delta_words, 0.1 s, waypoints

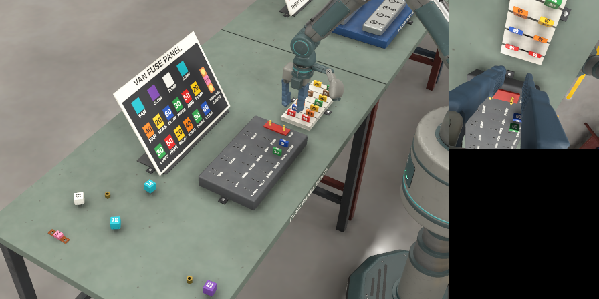R 250 1243 1592, -1 100 -1, 85 0 -53, 34. Base. Camera 1346, 0 67 74, 100 0 0

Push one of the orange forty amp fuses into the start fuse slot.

R right 31 down 8 away 86 tipaway 1 B500500500
